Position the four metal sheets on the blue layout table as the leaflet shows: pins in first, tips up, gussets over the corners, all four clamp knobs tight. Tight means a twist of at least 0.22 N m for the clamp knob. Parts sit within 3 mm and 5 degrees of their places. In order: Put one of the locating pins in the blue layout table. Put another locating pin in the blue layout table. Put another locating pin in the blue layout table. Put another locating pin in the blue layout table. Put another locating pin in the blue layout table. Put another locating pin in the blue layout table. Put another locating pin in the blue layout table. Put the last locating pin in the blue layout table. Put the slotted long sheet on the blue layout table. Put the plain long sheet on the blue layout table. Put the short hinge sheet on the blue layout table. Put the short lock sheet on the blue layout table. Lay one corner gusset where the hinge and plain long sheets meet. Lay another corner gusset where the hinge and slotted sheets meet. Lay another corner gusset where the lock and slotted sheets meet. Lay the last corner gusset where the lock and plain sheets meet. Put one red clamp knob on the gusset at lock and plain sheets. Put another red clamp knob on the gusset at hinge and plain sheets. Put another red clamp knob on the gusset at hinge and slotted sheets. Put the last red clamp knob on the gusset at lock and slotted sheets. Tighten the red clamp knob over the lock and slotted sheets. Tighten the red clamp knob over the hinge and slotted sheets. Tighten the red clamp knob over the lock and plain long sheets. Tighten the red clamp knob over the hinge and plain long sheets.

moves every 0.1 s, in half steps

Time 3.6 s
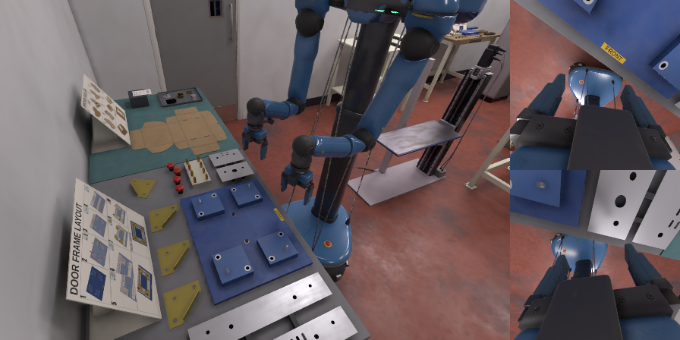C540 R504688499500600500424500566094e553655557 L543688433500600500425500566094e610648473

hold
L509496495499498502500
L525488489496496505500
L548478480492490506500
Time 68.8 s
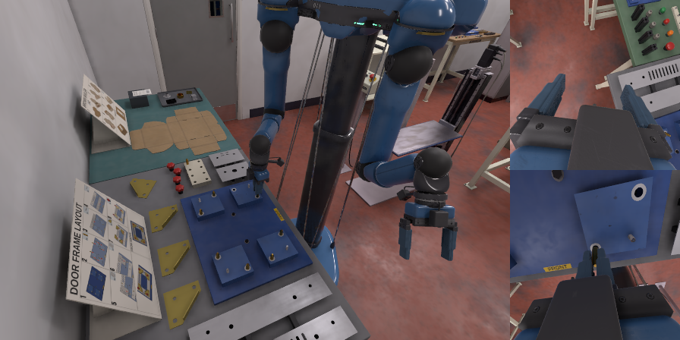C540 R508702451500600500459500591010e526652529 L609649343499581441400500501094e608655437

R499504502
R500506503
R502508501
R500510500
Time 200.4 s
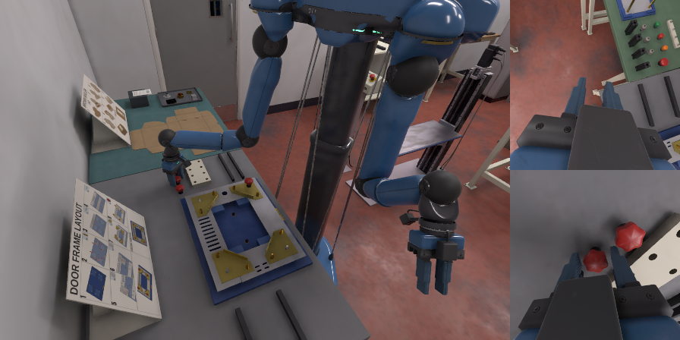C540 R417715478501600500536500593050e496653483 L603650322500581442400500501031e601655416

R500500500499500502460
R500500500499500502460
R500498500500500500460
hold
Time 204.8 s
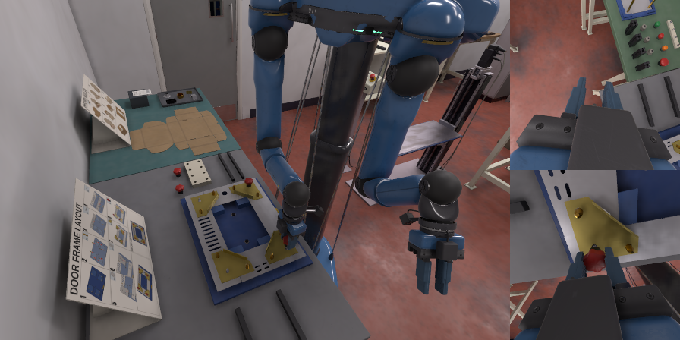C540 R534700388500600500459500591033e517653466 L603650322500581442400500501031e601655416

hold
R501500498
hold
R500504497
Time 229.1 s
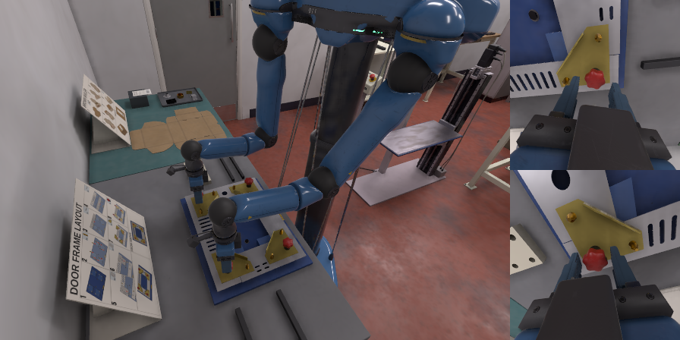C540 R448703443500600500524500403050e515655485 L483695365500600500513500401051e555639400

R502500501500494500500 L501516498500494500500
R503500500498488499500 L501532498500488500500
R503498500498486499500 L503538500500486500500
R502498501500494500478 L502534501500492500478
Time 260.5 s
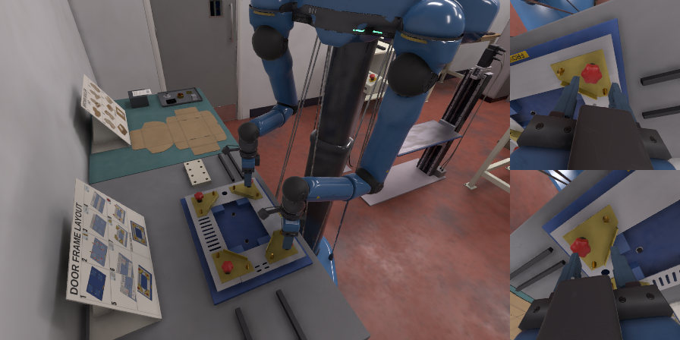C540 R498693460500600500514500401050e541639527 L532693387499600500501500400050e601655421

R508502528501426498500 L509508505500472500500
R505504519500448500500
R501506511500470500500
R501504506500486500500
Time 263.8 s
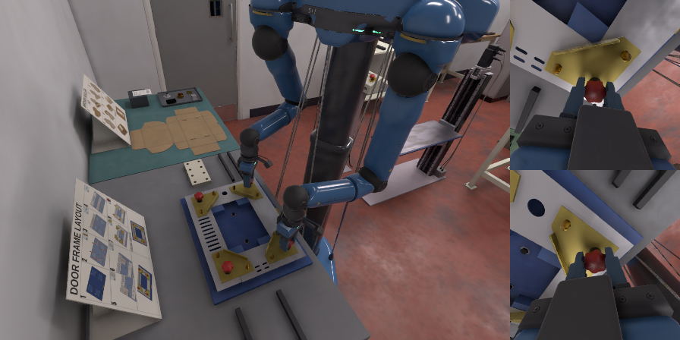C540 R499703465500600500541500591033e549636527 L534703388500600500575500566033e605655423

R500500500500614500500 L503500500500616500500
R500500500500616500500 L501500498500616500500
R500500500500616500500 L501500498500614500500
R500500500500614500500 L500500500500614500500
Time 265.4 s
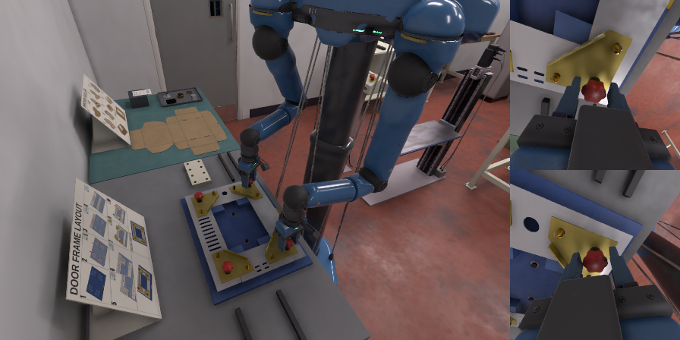C540 R499703466500600500544500590046e549636527 L534704388501600500577500564046e605655423

R500500500500386500500 L500498500500386500500
R500500500500386500500 L498500499499386502500
R500500500500386500500 L500500500500384500500
R500498500500384500500 L500500500500384500500
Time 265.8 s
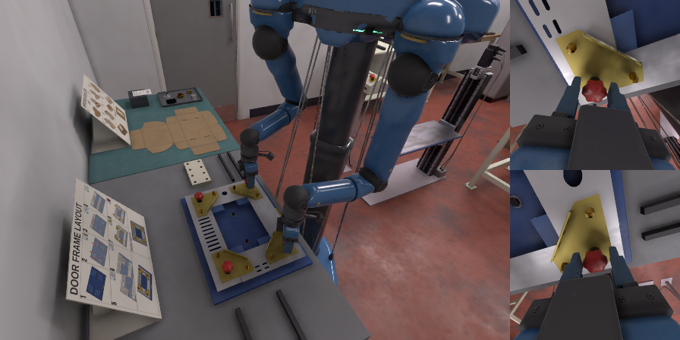C540 R499704466500600500459500591046e549636527 L534703388500600500499500600046e605655423

R500498500500384500500 L500500500500386500500
R500500500500386500500 L500500500500386500500
R500500500500386500500 L500500500500386500500
R500500500500386500500 L500500500500386500500
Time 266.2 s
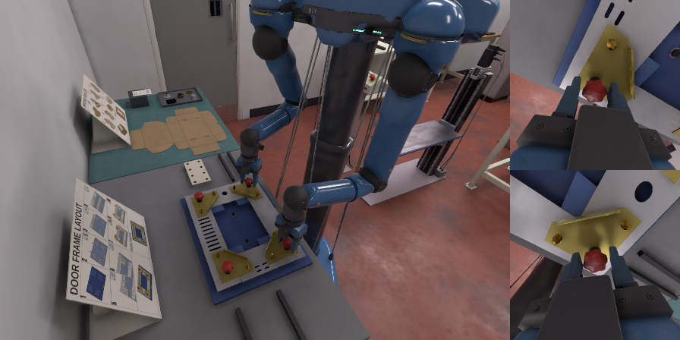C540 R499703466500600500403500526046e549636527 L534704388500600500422500563046e605655423

R500500500499386502500 L500498500500386500500
R500500500499384502500 L500498500500386500500
R500498500500384500500 L500500500499384502500
R500498500500386500500 L500500500497384500500
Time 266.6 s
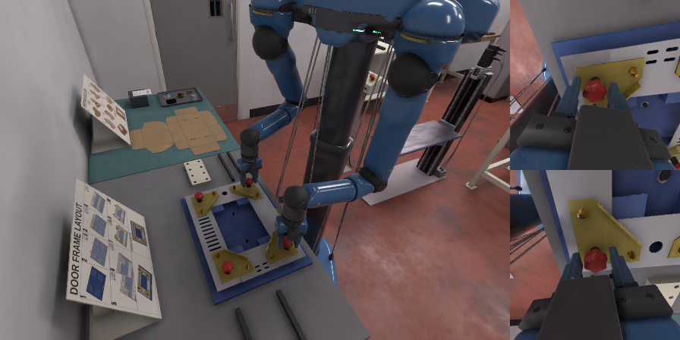C540 R499703465500600500419500441046e549636527 L534703388500600500402500480046e605655423

R500500500500386500500 L500500500500386500500
R500500500500386500500 L500500500500386500500
R500500500500386500500 L500500500500384500500
R500500500499384502500 L500500500500386500500
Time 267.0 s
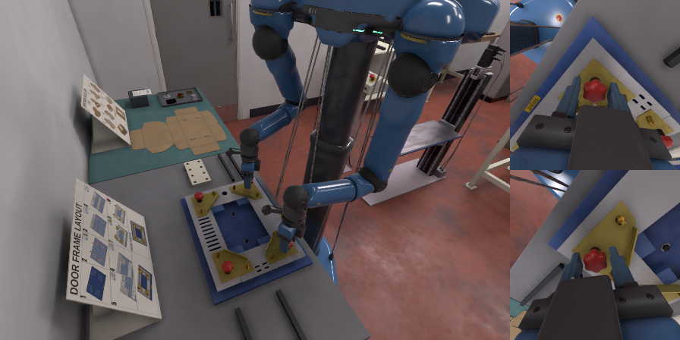C540 R499703465501600500494500400046e549636527 L534704388501600500454500411046e605655423

R500500500499388502481 L500498500500390500481
R500500500500410500500 L500498500500410500500
R500500500500436500500 L500500500499436502500
R500500500500466500500 L500500500500466500500
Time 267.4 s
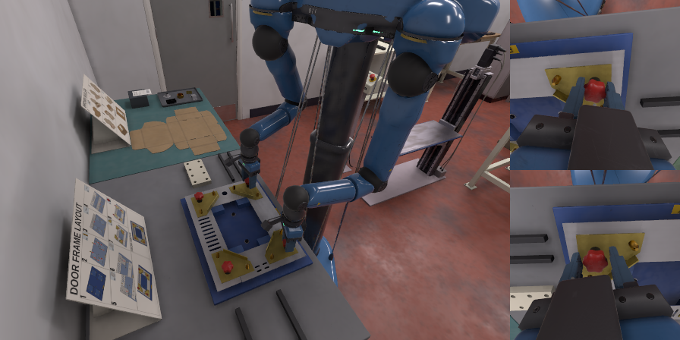C540 R499704465500600500559500419046e549636527 L534703388500600500520500402034e605655423

L500500500500488500500
hold
hold
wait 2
R500498500500536500500 L500500500500538500500
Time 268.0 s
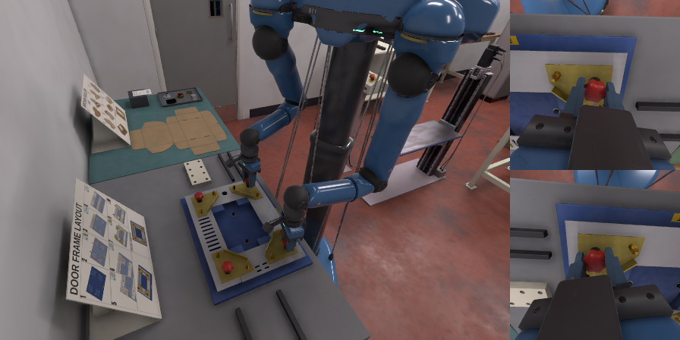C540 R499704465500600500563500422033e549636527 L534703388500600500526500403033e605655423

R500498500500576500500 L500500500500576500500
R500498500500598500500 L500500500500598500500
R500498500500608500500 L500500500500610500500
R500498500500614500500 L500500500500614500500
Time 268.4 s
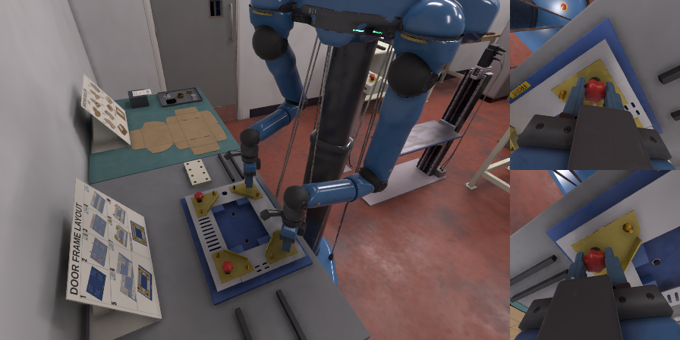C540 R499704465500600500498500400033e549636527 L534703388500600500457500410033e605655423

R499498502500616500500 L500500500500614500500
R499498502500614500500 L500500500500614500500
R499498502500614500500 L500500500500616500500
R499500502500616500500 L500500500500616500500
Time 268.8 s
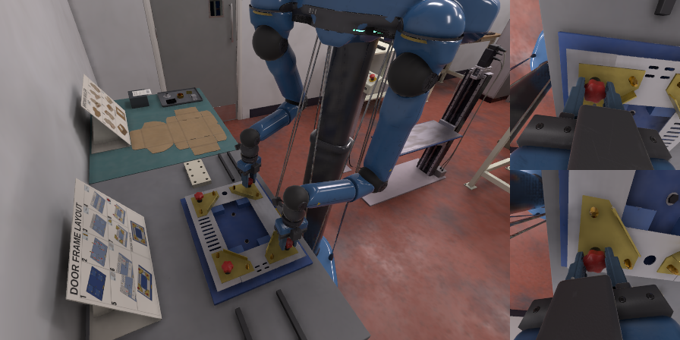C540 R499704465500600499421500438033e549636527 L534703388500600500403500476033e605655423

R499500502501616498500 L500500500500614500500
R499500502501614498500 L502500501500614500500
R500498500501614498500 L502500501501616498500
R500498500501616498500 L502500501501616498500
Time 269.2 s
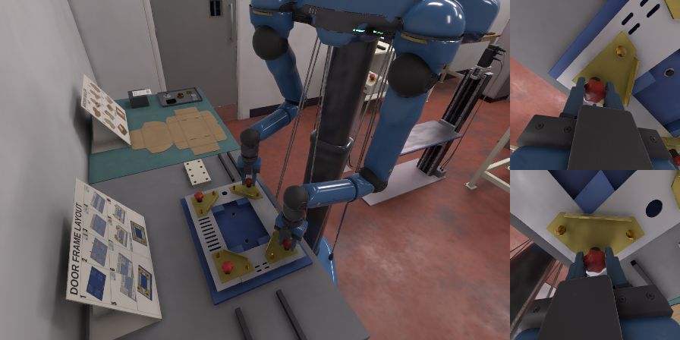C540 R499704465500600500402500522033e549636527 L534703388500600500420500560033e605655423

R500498500500616500500 L502500501500614500500
R500498500500614500500 L502500501500614500500
R500498500498614499500 L502500501501614498500
R500498500500616500500 L502500501501614498500
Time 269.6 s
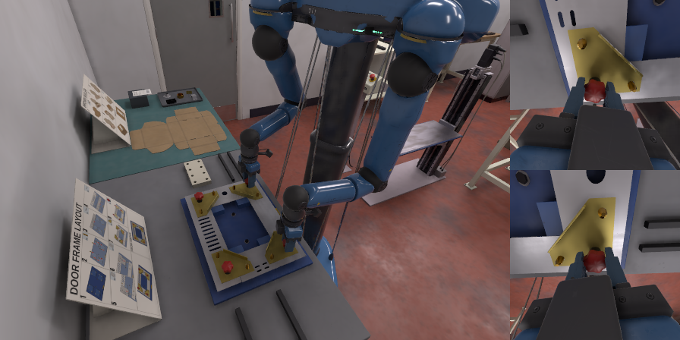C540 R499704465500600500456500590033e548636527 L534704388500600500496500600033e605655423

R500498500500614500500 L502500501500616500500
R500498500498614499500 L502500501500616500500
R500498500500616500500 L500500500501614498500
R500498500500616500500 L500500500501614498500
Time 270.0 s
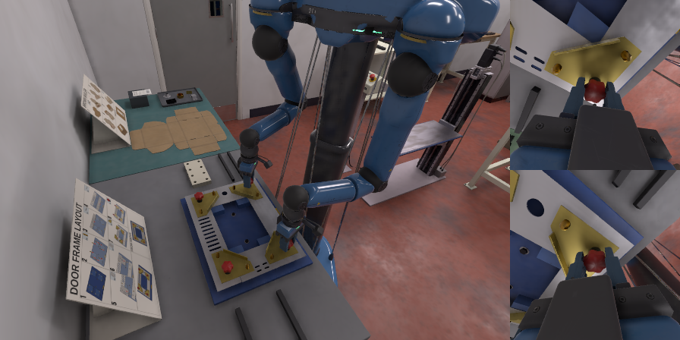C540 R499704465500600500541500591033e549636527 L534704388500600500575500567033e605655423

R500498500500614500500 L500500500501616498500
R500498500500614500500 L501500498501616498500
R500498500500614500500 L501500498501614498500
R500498500500616500500 L500500500500614500500
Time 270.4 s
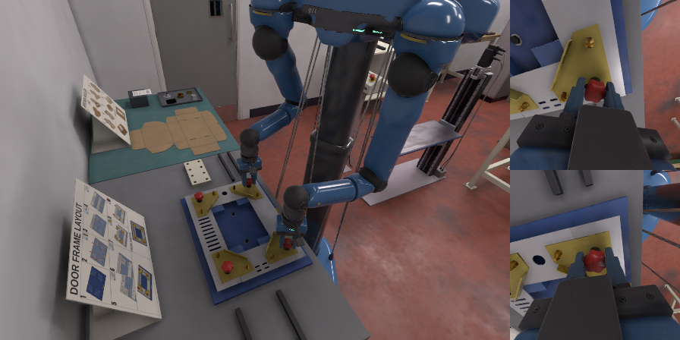C540 R499704465500600500597500526033e549636527 L534704388500600500599500484033e605655423

R500498500500612500514 L500500500500612500514
R500498500500590500513 L500500500498592499513
R500498500500558500500 L500500500498558499500
R500498500500498500500 L500500500500498500500
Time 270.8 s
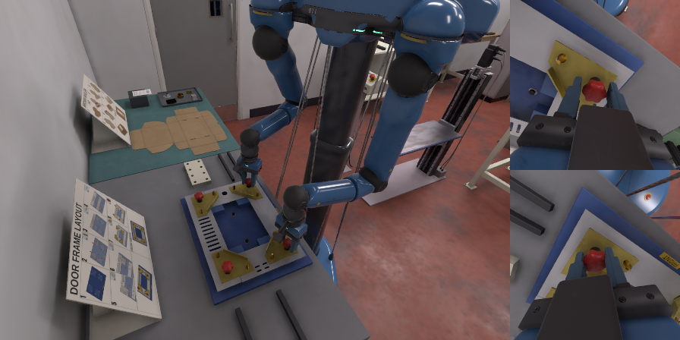C540 R499704465500600499592500460033e549636527 L534704388500600500568499426046e605655423

R500498500500440500500 L500500500500440500500
R500500500500406500500 L500500500500406500500
R500500500500390500500 L500500500500390500500
R500500500500386500500 L500498500500386500500
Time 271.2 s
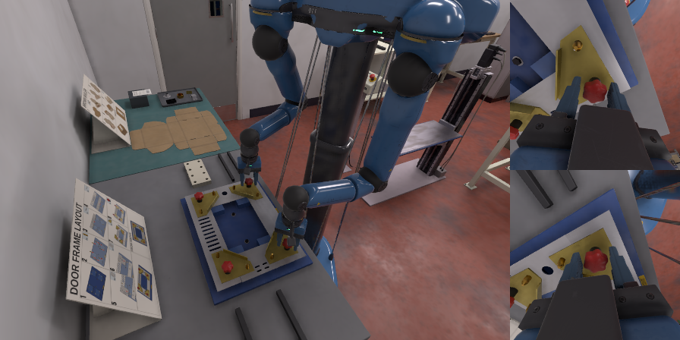C540 R499704465500600499597500522046e549636527 L534704388500600500598500480046e605655423

R500500500500386500500 L500498500500384500500
R500500500500384500500 L500500500500384500500
R500500500500384500500 L500500500500386500500
R500500500500386500500 L500500500498386499500
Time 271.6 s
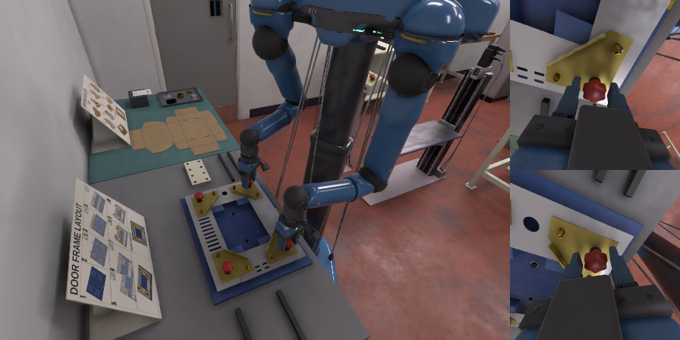C540 R499704465500600500544500590046e549636527 L534704388500600500577500564046e605655423

R500500500500386500500 L500500500498386499500
R500500500499386502500 L500500500500386500500
R500500500499386502500 L500498500500386500500
R500498500500384500500 L500498500500384500500
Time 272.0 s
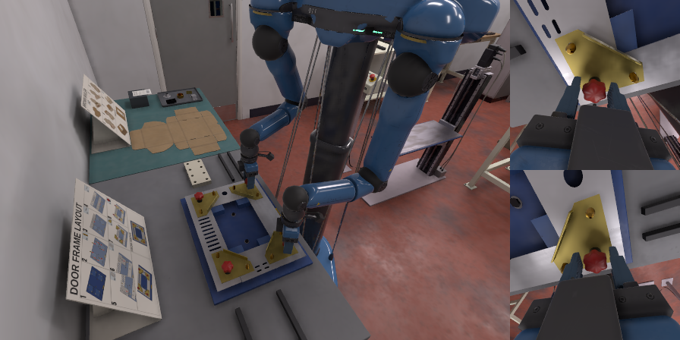C540 R499704465500600499459501591046e549636527 L534704388501600500500500600046e604655423

R500498500500384500500 L500500500499384502500
R500500500500386500500 L500500500499386502500
R500500500502386501500 L500500500500386500500
R500500500502386501500 L500500500500386500500
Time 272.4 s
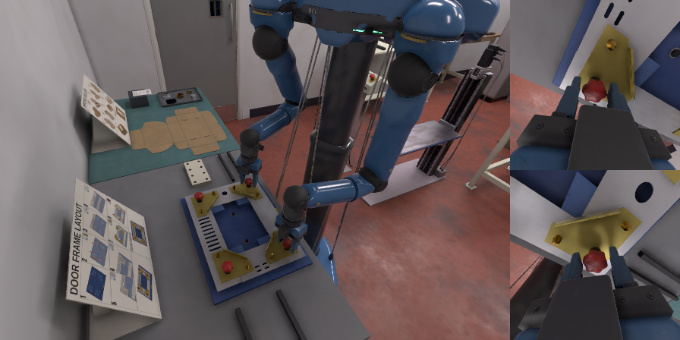C540 R499704465500600500403500526046e548636527 L534704388500600500422500563046e605655423

R499500502500386500500 L500500500500386500500
R499500502500384500500 L500498500500384500500
R502498501500384500500 L500498500500384500500
R502498501500386500500 L500500500500386500500
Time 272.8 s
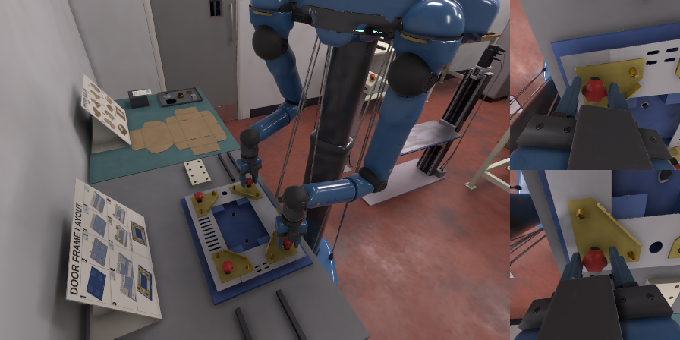C540 R499704465500600500419500441046e549636527 L534704388501600500402501479046e604655423

R500500500500386500500 L500500500499386502500
R498500499500386500500 L500500500499386502500
R500500500500386500500 L500500500500386500500
R500500500500384500500 L500500500500384500500
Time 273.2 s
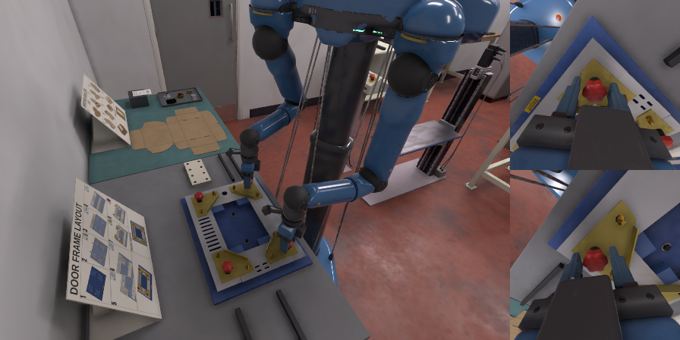C540 R499704465500600500494500400046e548636527 L534704388500600500453500411046e605655423

R500500500500388500481 L500500500500388500481
R500500500498410499500 L500500500500410500500
R500500500498436499500 L500498500500436500500
R500498500499466502500 L500498500500466500500
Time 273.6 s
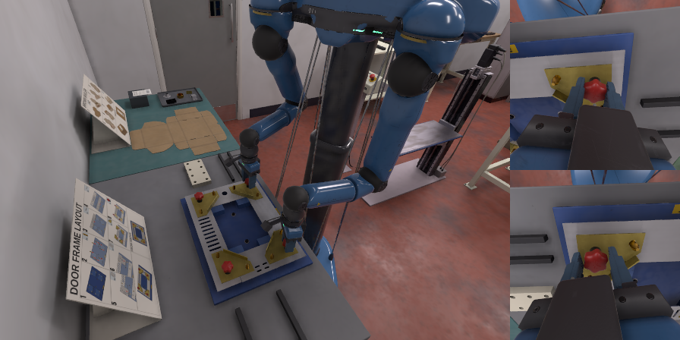C540 R499704465501600500559499419036e549636527 L534704388500600500521500402033e605655423

hold
hold
hold
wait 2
R502498501500536500500 L502498501500536500500
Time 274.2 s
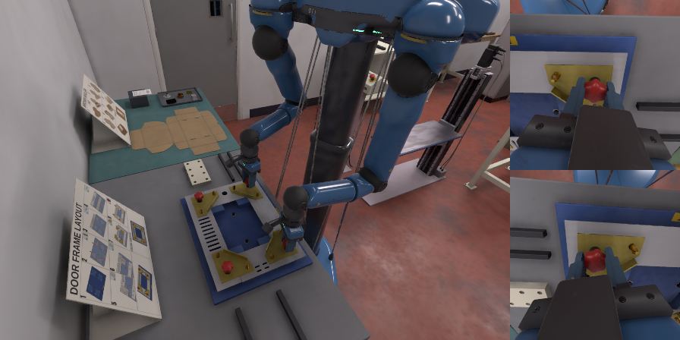C540 R499704465500600499563499422033e549636527 L534704388500600500525500403033e605655423

R502498501500576500500 L502498501500576500500
R502498501501598498500 L502498501500598500500
R502498501501608498500 L502498501500608500500
R502498501500614500500 L502498501500614500500
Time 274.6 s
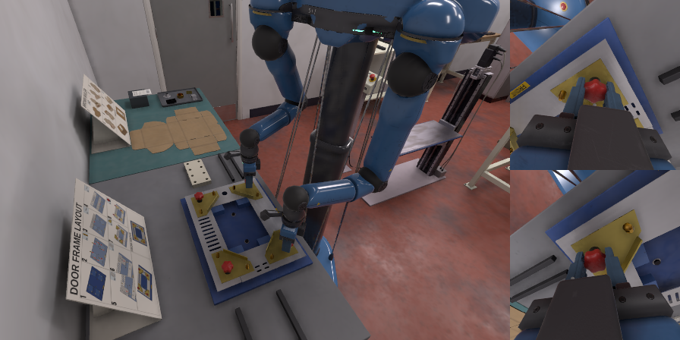C540 R499704465500600500498500400033e549636527 L534704388500600500457500410033e605655423

R502498501500616500500 L502498501500616500500
R502498501501614498500 L502498501500616500500
R500498500501614498500 L502498501500614500500
R500498500500616500500 L502498501501614498500
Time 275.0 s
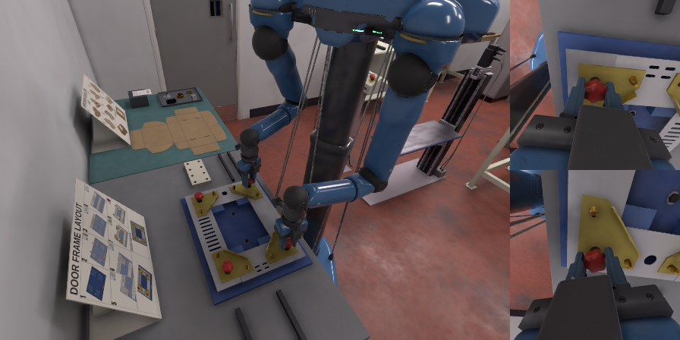C540 R499704466500600500421500439033e549636527 L534704388500600500403500476033e605655423

R500498500500616500500 L502498501501614498500
R500498500501614498500 L502498501501614498500
R500498500500614500500 L502498501501616498500
R500498500498614499500 L502498501501616498500
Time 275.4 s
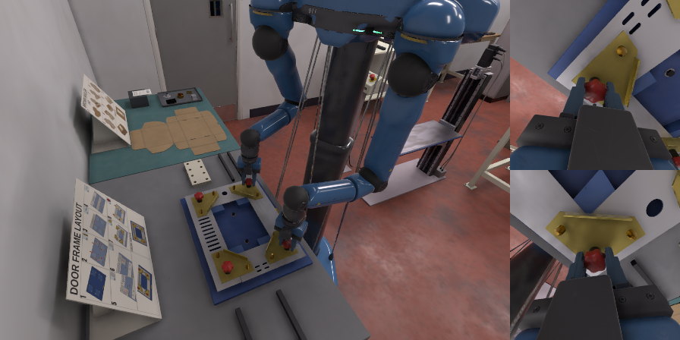C540 R499704466500600500402500522033e548636528 L534704388500600500420500560033e605655423

R500498500498616499500 L502498501500616500500
R500498500500616500500 L502498501500614500500
R500498500500614500500 L502498501500614497500
R500498500498614499500 L502498501501616498500
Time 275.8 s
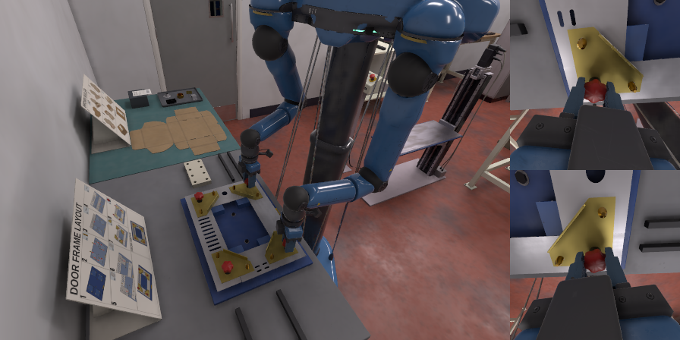C540 R499704465500600500455500589033e548636528 L534704388500600500496500600033e605655423

R499498502498616499500 L502498501500616500500
R499498502500616500500 L502498501500614500500
R499498502500614500500 L502498501500614500500
R499498502500614500500 L502498501500616500500
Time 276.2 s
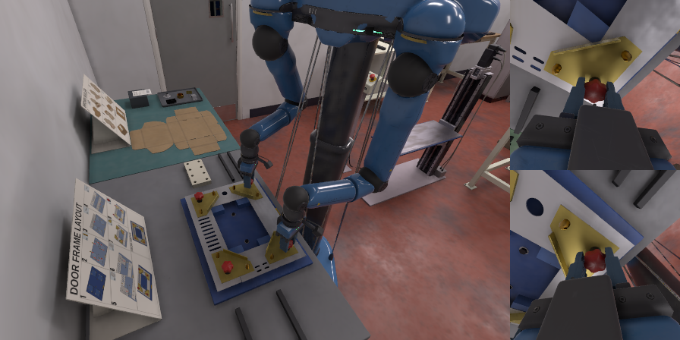C540 R499704465500600500541500591033e549636527 L534704388500600500575500566033e605655423

R499498502500614500500 L502498501501616498500
R499498502500616500500 L502498501501614498500
R499498502500616500500 L502498501500614500500
R499498502500614500500 L502498501501616498500
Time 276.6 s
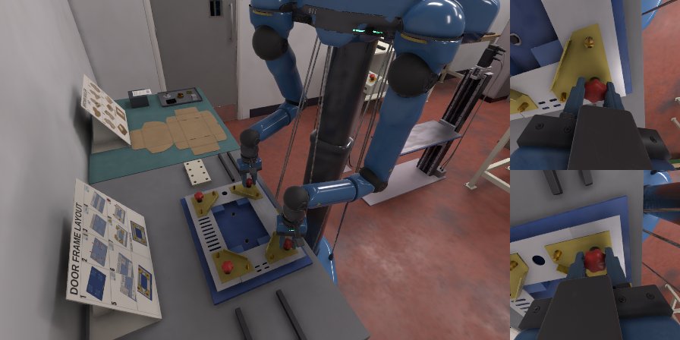C540 R499704465500600499597500525033e549636527 L534704388500600500599500484033e605655423

R500498503500610500514 L502498501501612498514
R500498503500590500513 L502498501500590500513
R500498503501558498500 L502498501498558499500
R500498503501498498500 L502498501498498499500
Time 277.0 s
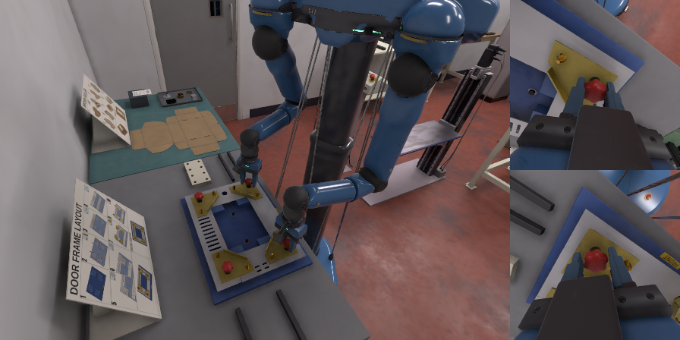C540 R499704465500600500592500460047e549636527 L534704388500600500567500426039e605655423

R500500500500440500500 L500498500500440500500
R500500500500406500500 L500500500500406500500
R500500500500390500500 L500500500500390500500
R500500500499386502500 L498500499500386500500
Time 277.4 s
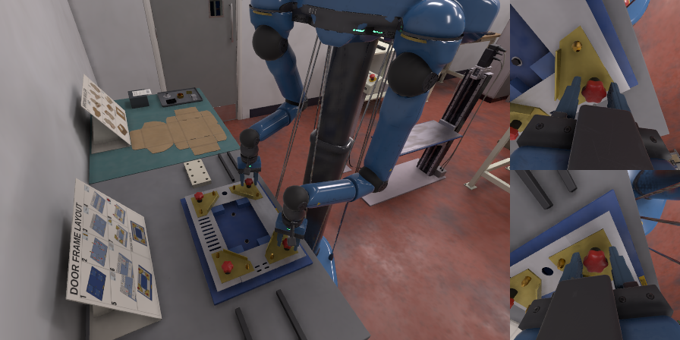C540 R499704466500600500597500522046e549636527 L534704388500600500598500480046e605655423

R500500500499384502500 L498500499500384500500
R500500500500384500500 L500500500500384500500
R500500500500386500500 L502498501500386500500
R500498500500386500500 L500498500500386500500
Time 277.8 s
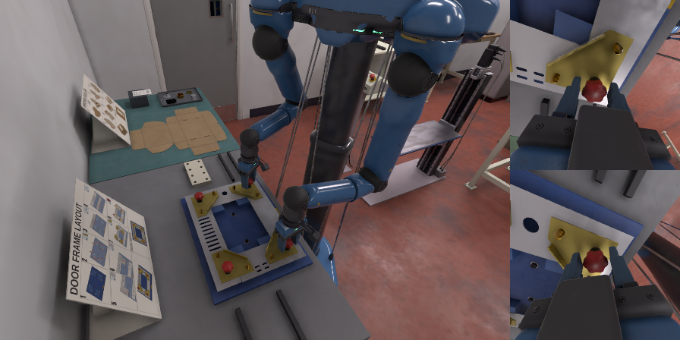C540 R499704466500600499544500590046e549636527 L534704388500600500577500564046e605655423

R502498501500386500500 L500500500500386500500
R500500500500384500500 L500500500498384499500
R500500500500384500500 L500500500498384499500
R500500500500386500500 L500500500500386500500
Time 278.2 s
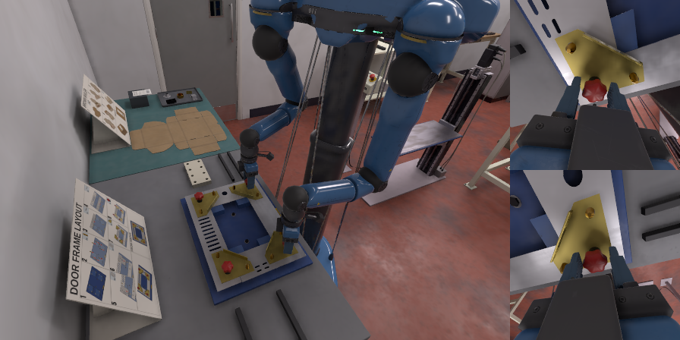C540 R499704466501600500458501591046e549636527 L534704388501600500499500600046e605655423

R500500500499386502500 L500500500499386502500
R500500500499386502500 L500500500499386502500
R500498500502386501500 L500498500500386500500
R500498500502386501500 L500498500500384500500
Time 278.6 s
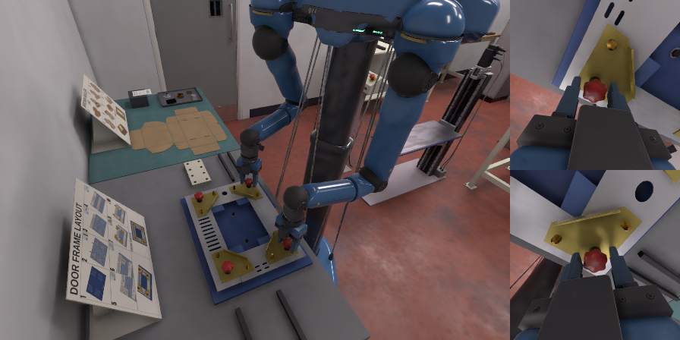C540 R499704466500600500403500526046e549636527 L534704388500600500422501563046e605655423

R500500500500384500500 L500500500500384500500
R500500500500384500500 L500500500500386500500
R500500500500386500500 L500500500500386500500
R500500500500386500500 L500500500499386502500
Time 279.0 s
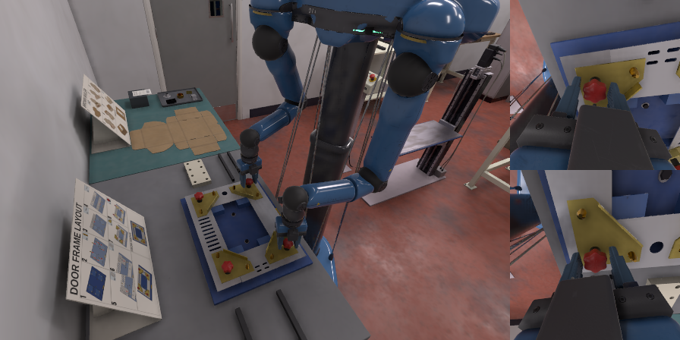C540 R499704466500600500419500442046e549636527 L534704388501600500402501480046e605655423

R500500500500384500500 L500498500499386502500
R500498500500384500500 L500498500500386500500
R500498500500386500500 L500500500500384500500
R500500500499386502500 L500500500500384500500
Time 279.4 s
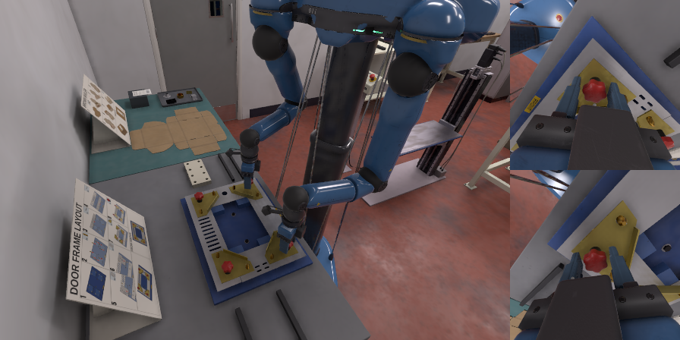C540 R499704465500600500494500400046e548636527 L534704388500600500454500411046e605655423

R500500500499390502481 L500500500500390500481
R500500500500410500500 L500500500500410500500
R500500500500436500500 L500500500500436500500
R500500500500466500500 L500500500500466500500
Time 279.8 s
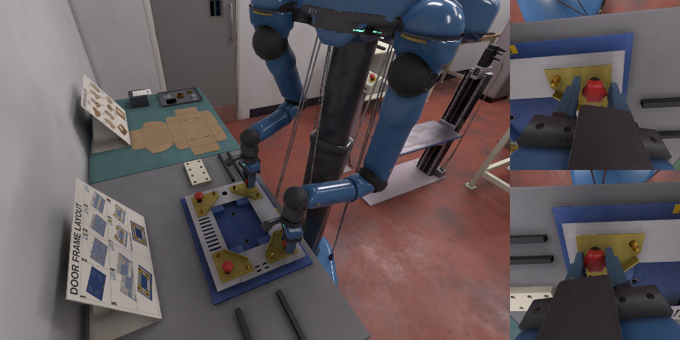C540 R499704465500600500559500419033e549636527 L534704388500600500520500402041e605655423

hold
R502500501500498500500
hold
hold
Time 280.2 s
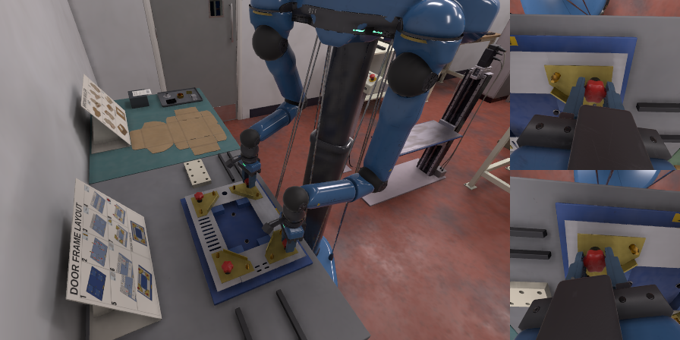C540 R499704465500600500563500422033e549636527 L534704388500600501525500403033e605655423

hold
R502500501500538500500 L500498500497536500500
R502500501500576500500 L500498500499576502500
R502500501501598498500 L500500500500598500500
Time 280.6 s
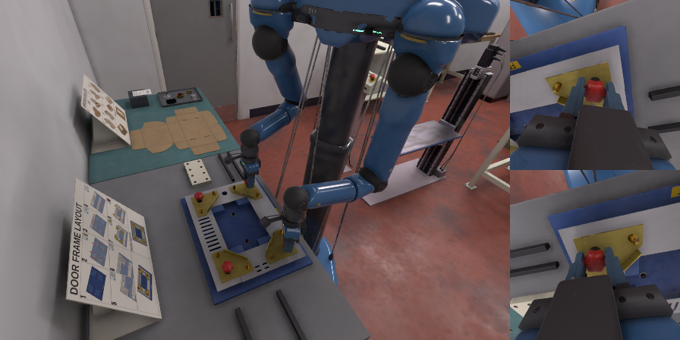C540 R499704465500600500530500404033e548636528 L534704388500600500487500401033e605655423

R502500501501610498500 L500500500500608500500
R500500500500614500500 L500500500500612500500
R500500500500614500500 L500500500500614500500
R500500500500614500500 L500500500500616500500
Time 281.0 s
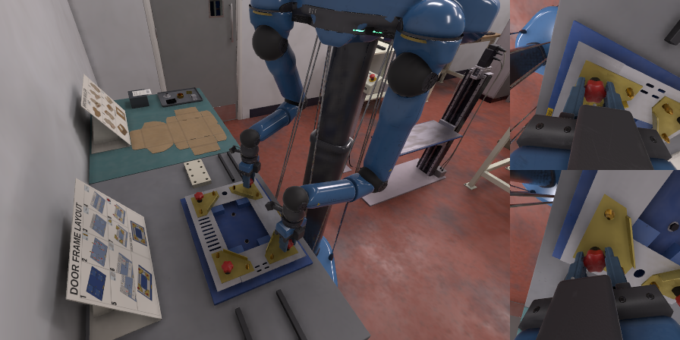C540 R499704465500600500446500416033e548636527 L534704388501600500416500446033e605655423

R500500500500616500500 L502500501500616500500
R500500500500616500500 L502500501500614500500
R500500500500614500500 L502500501500614500500
R500500500500614500500 L502500501501616498500
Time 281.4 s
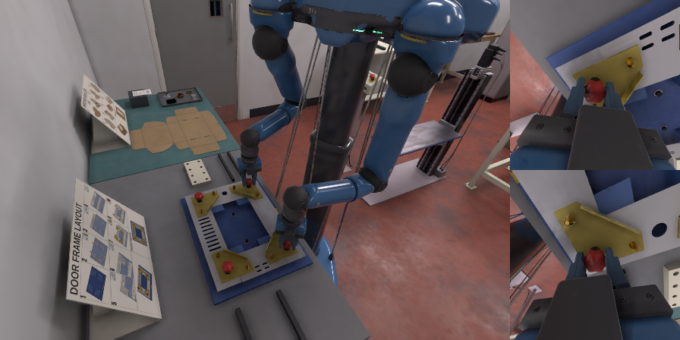C540 R499704465500600500401500489033e548636528 L534704388500600499405500531033e605655423

R500500500498616499500 L502500501501616498500
R500500500498616499500 L502500501501614498500
R500500500500614500500 L502500501501614498500
R500500500500614500500 L502500501501616498500
